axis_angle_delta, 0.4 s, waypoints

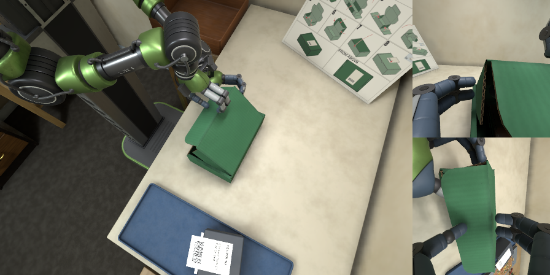R 466 -6 173, 55 -1 -83, 83 -3 55, 43, tips 0 -31 129, 12 29 131, -12 30 130. L 510 83 130, 99 -11 -4, -11 -99 0, 21, tips 0 21 129, 12 -17 130, -12 -17 130. Base. Camera 628 -262 706, -25 28 -93, 87 48 -9

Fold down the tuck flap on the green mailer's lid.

right position: 0.2 0.0 -0.2; rotation: -0.04 -1.00 -0.05 0.4; gripper: 4.4; thumb: 0.0 -0.1 0.2; index: 0.0 -0.1 0.0; middle: 0.0 0.0 0.0
left position: -2.7 0.6 0.0; rotation: -0.23 0.97 0.05 0.3; gripper: 2.5; thumb: 0.0 0.3 0.2; index: 0.0 -0.1 0.1; middle: 0.0 0.0 0.0
base: 0.0 0.0 0.0
